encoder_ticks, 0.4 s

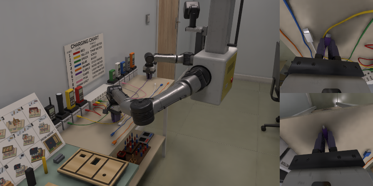R joints 68 41 -68 83 68 -97 118, 603 -292 15, 2 -9 -100, -99 -17 0, 13. L joints 60 75 -68 113 80 -86 119, 432 420 17, 0 0 -100, 99 -13 0, 15. Torso joints 192. Base. Camera -366 1472 768, 47 -78 -41, -86 -52 0
2827,2509,1269,2990,2826,941,3396,13,2726,2903,1276,3332,2961,1070,3406,15,192,0,0,2048

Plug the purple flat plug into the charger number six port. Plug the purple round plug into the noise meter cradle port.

2831,2508,1271,2992,2828,936,3397,0,2730,2903,1279,3332,2965,1064,3406,0,192,0,0,2048
